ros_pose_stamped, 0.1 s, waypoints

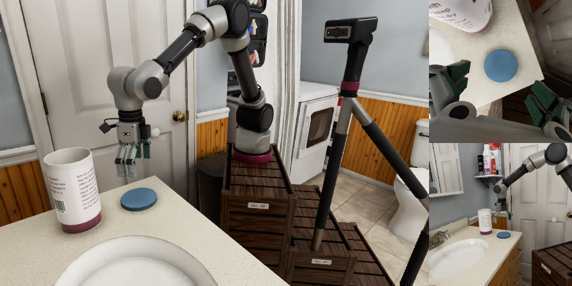R 637 338 122, 0 0 -100, 0 -100 0, 112. Camera 356 990 477, 7 -92 -38, -100 -8 3
pose: {position: {x: 0.6368, y: 0.3381, z: 0.1221}, orientation: {x: -1.000, y: -0.002, z: -0.001, w: 0.002}}
gripper: {position: 0.1120}

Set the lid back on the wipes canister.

pose: {position: {x: 0.6365, y: 0.3377, z: 0.0943}, orientation: {x: -1.000, y: -0.001, z: -0.003, w: 0.003}}
